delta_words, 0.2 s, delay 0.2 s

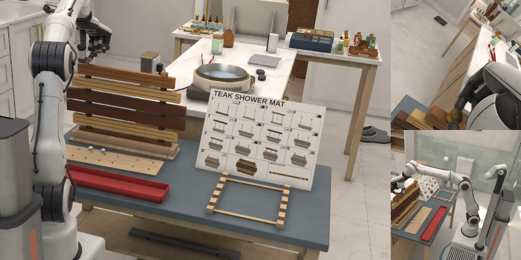R -357 535 1749, 0 100 0, 28 0 96, 11, tips 25 44 155, 26 87 156, 9 64 89, -14 61 80, -31 59 72. Base. Camera 856, 3 41 91, 100 -7 0

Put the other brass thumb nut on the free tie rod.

R down 9 near 1 tipaway 0 close 11t501507498i501493497m500499500r500500500l501500501 B500500500
